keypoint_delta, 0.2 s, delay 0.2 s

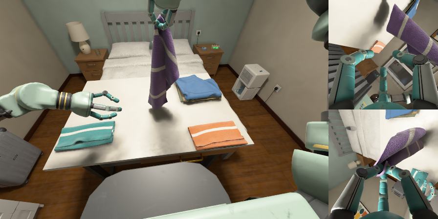R -11 112 502, -17 78 60, -40 50 -77, 1, tips 0 -8 148, 3 8 146, -6 5 148. L -201 373 343, 78 54 31, -14 -34 93, 50, tips 0 33 146, 29 -17 146, -29 -16 146. Base. Head -8 48. Camera 1433, 0 74 67, 100 0 0

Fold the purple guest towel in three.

R500500500517479532483521468t500531478i471477470m536478465 L500500500t500500500i500500500m500500500 B500500500 E500500
